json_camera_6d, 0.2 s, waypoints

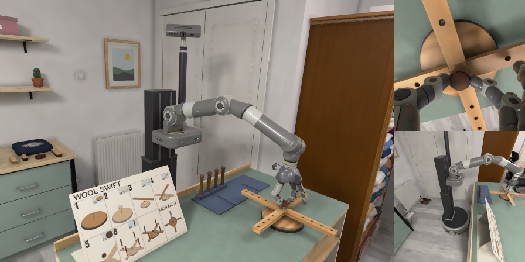R 415 331 1194, -4 97 25, 92 -6 39, 29, tips 0 -27 175, 30 95 176, 0 26 178, -30 95 176. Base. Camera 710, 4 -97 -25
{"arm": {"position": [0.415, 0.331, 1.194], "rotation": [-0.394, -0.249, 0.885, 0.918, -0.061, 0.392], "gripper": 0.029, "thumb": [0.000, -0.027, 0.175], "index": [0.030, 0.095, 0.176], "middle": [0.000, 0.026, 0.178], "ring": [-0.030, 0.095, 0.176]}, "base": [0.000, 0.000, 0.000]}

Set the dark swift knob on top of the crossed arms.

{"arm": {"position": [0.414, 0.337, 1.195], "rotation": [-0.386, -0.247, 0.889, 0.922, -0.060, 0.383], "gripper": 0.015, "thumb": [0.000, -0.008, 0.169], "index": [0.030, 0.094, 0.176], "middle": [0.000, -0.003, 0.166], "ring": [-0.030, 0.096, 0.176]}, "base": [0.000, 0.000, 0.001]}
